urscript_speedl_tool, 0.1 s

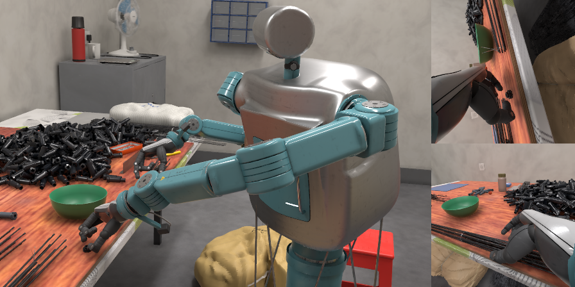R -190 516 1484, -9 74 -67, -99 0 13, 31, tips 15 15 125, 15 78 125, 7 43 75. L -280 541 1051, -59 71 -38, 54 0 -84, 17, tips 17 -25 106, 17 -70 108, 6 -44 75. Camera 553, 1 26 97, 100 -4 0

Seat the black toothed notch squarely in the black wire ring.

speedl(in_tool([-0.013, 0.000, 0.015, 0.03, 0.00, -0.03]), a=5) # right
rq_move(173) # right
set_thumb([0.000, 0.000, 0.000]) # right
set_index([0.000, 0.000, 0.000]) # right
set_middle([0.000, 0.000, 0.000]) # right
speedl(in_tool([0.000, 0.000, 0.000, 0.00, 0.00, 0.00]), a=5) # left
rq_move(208) # left
set_thumb([0.000, 0.000, 0.000]) # left
set_index([0.000, 0.000, 0.000]) # left
set_middle([0.000, 0.000, 0.000]) # left
